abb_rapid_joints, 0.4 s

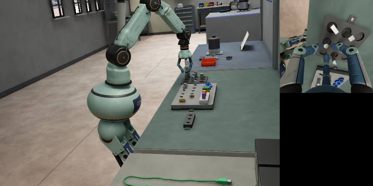R joints -47 30 103 -8 43 67, 323 365 56, -1 -1 -100, 97 -23 0, 30, tips 0 -23 147, 20 12 147, -20 11 147. Torso joints 282. Base. Camera 627 -1763 572, -28 92 -29, 96 26 -11
MoveAbsJ [-47.3,30.4,102.6,-8.3,43.0,66.8], vmax, fine, tool0;
g_MoveTo 30.1;
Set_thumb [0.0,-23.0,146.9];
Set_index [20.0,11.7,146.5];
Set_middle [-19.9,11.3,146.6];
Set_torso [281.5];
Set_base [0.0,0.0,0.0];

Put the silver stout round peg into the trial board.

MoveAbsJ [-47.2,30.8,102.7,-8.2,42.4,66.6], vmax, fine, tool0;
g_MoveTo 30.6;
Set_thumb [0.0,-23.3,146.9];
Set_index [20.4,11.8,146.7];
Set_middle [-20.3,11.4,146.7];
